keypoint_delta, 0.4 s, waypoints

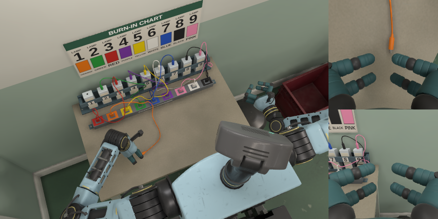R 373 1147 638, -36 9 93, 93 0 37, 22, tips 19 -19 109, 19 20 109, -19 19 109, -19 -19 109. L -151 1265 374, 18 98 9, 60 -3 -80, 23, tips 19 19 109, 19 -20 109, -19 -19 110, -19 19 109. Base. Camera 2125, -1 91 41, 100 1 0

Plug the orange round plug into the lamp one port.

R500500500497500499505500502t500499500i500501500m500500500r500500500 L545516506456506472460503486t500500500i500500500m500499500r500500500 B500500500
